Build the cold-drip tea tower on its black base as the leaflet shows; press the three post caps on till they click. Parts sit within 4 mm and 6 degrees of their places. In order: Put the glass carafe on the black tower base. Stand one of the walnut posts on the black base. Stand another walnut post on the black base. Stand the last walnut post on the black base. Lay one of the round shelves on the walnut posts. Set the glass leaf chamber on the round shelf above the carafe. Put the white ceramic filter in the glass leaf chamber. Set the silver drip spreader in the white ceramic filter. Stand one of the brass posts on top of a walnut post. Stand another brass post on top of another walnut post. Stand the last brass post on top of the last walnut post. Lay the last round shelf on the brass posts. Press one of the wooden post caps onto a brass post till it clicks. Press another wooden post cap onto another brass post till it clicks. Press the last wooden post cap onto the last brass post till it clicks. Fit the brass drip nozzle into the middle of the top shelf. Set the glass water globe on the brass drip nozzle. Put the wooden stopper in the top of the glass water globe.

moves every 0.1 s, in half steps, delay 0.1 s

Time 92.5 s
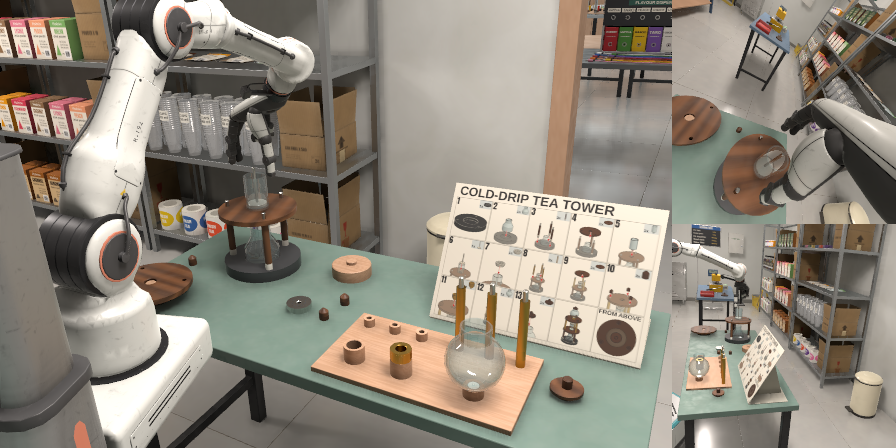C524 R443612606495600502432496573117t521499677i533635679m509639678r486557594l470555585e429521495

R520506394497526498500t500510500i500489500m500488500
R529530401497526498500t500511500i501488500m500488500
R538550411497524498500t500509500i500489500m500488500
R542566423497522498500t500501500i500496500m500495500
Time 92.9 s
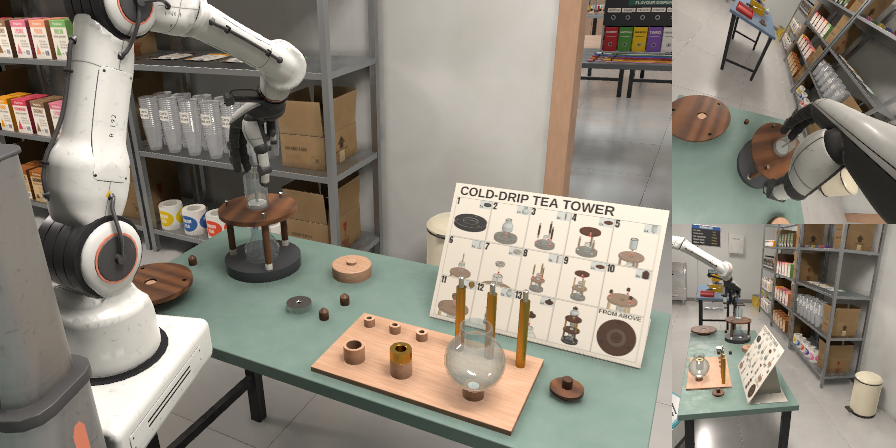C524 R447613584497600502447497585091t521512677i533624678m509623678r486557594l470555585e422511476

R544576428497520498500t500501500i500495500m500496500
R544582435497518498500t500501500i500496500
R545584443497518498500
R543588449498516496500t500500499i500499500
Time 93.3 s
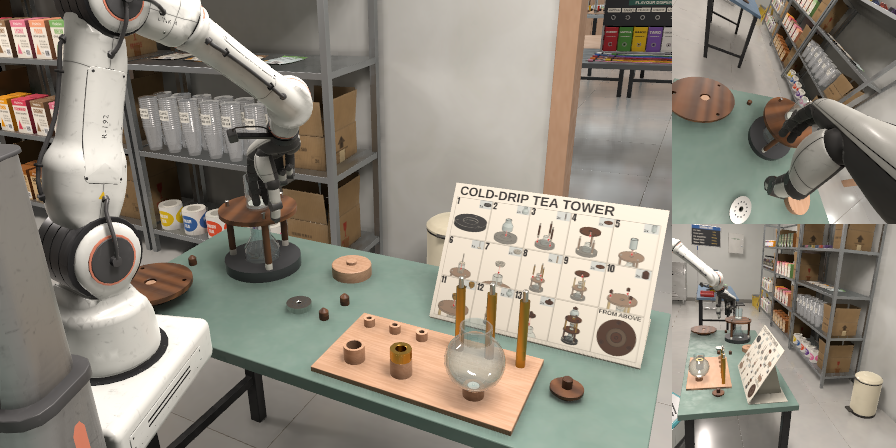C524 R457629569498600501462498592080t521515677i534616678m509616678r486557594l470555585e423510471

R543592453499512497500t500504500i500498500m500497500r500500497l500500498
R537596459499510497500t500500499i500499500m500499500r500500499l500500499
R534600464499508497500t500501500m500501500r500500501l500500501
R524598475499506497500i500501500l500500501
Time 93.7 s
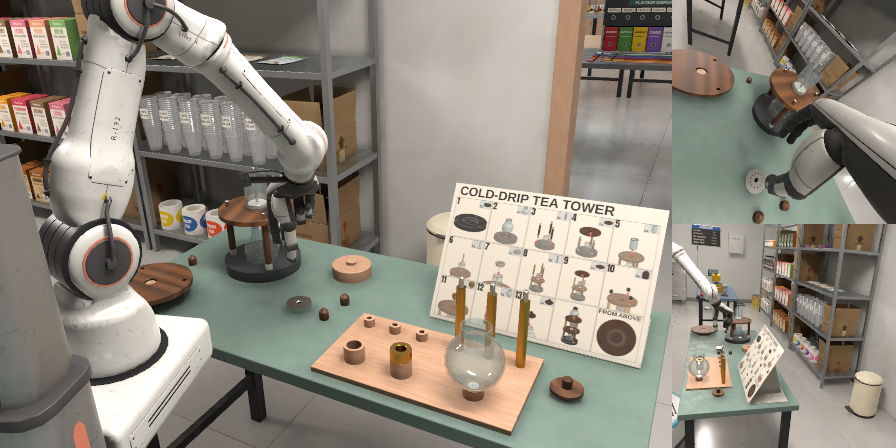C524 R466649558498600500471499596075t521518677i533614678m509613678r486557592l470555583e431513475

R516592484499504497500r500500501
R507572492
R502546497
R500520500
